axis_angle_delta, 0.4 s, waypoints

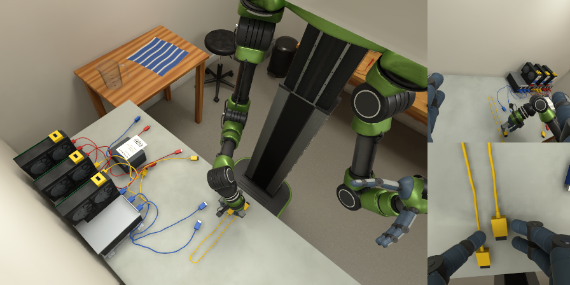R 433 42 904, -8 0 -100, -2 -100 0, 30, tips 0 -24 145, 12 23 147, -12 23 146. L 367 352 1346, 81 -50 -29, -40 -85 34, 126, tips 0 75 145, 12 -74 147, -12 -74 147. Base. Camera 805 162 1934, -46 -31 -83, -65 76 7

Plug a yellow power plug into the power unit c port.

right position: -0.1 -0.1 -2.9; rotation: -0.03 0.05 1.00 1.0; gripper: 3.0; thumb: 0.0 0.0 0.0; index: 0.0 0.0 0.0; middle: 0.0 0.0 0.0
left position: 0.0 0.0 0.0
